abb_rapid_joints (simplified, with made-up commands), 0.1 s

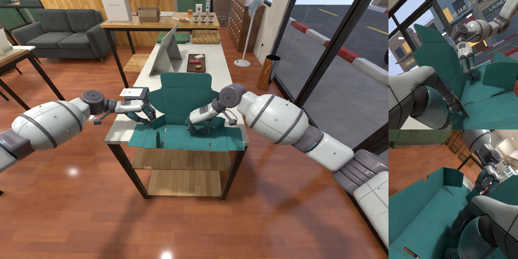R joints 80 36 -59 98 78 -63 -42, 724 -23 824, 18 2 -98, 4 100 3, 28, tips 20 35 152, 29 84 154, 5 83 154. L joints 81 52 -62 80 136 -55 -77, 768 216 841, 5 -50 -86, -24 83 -50, 0, tips 21 -51 153, 31 -66 155, 6 -64 154. Torso joints 421. Base. Head 0 47. Camera 219 1 1373, 68 0 -73, 0 -100 0
T_ROB_R: MoveAbsJ [80.4,36.0,-58.9,98.3,77.8,-63.4,-42.5], v10, fine, tool0;
T_ROB_R: g_MoveTo 28.3;
T_ROB_R: Set_thumb [20.3,34.8,152.5];
T_ROB_R: Set_index [29.0,83.5,154.0];
T_ROB_R: Set_middle [5.4,83.4,154.5];
T_ROB_L: MoveAbsJ [80.8,52.2,-62.2,79.9,135.6,-55.0,-77.2], v10, fine, tool0;
T_ROB_L: g_MoveTo 0.0;
T_ROB_L: Set_thumb [20.6,-51.5,152.8];
T_ROB_L: Set_index [30.5,-65.9,154.7];
T_ROB_L: Set_middle [6.1,-64.3,153.6];
Set_torso [420.6];
Set_base [0.0,0.0,0.0];
Set_head [-0.1,47.1];

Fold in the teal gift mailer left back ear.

T_ROB_R: MoveAbsJ [80.1,36.0,-59.3,97.8,77.3,-63.2,-42.8], v60, fine, tool0;
T_ROB_R: g_MoveTo 29.9;
T_ROB_R: Set_thumb [21.5,33.3,152.4];
T_ROB_R: Set_index [30.1,83.1,154.0];
T_ROB_R: Set_middle [5.4,84.0,154.2];
T_ROB_L: MoveAbsJ [81.6,51.0,-63.0,80.8,134.1,-60.2,-82.4], v200, fine, tool0;
T_ROB_L: Set_thumb [21.8,-54.8,152.0];
T_ROB_L: Set_index [29.8,-63.0,154.0];
T_ROB_L: Set_middle [6.1,-63.6,154.3];
Set_base [-0.1,-0.2,0.0];
Set_head [-0.2,47.1];
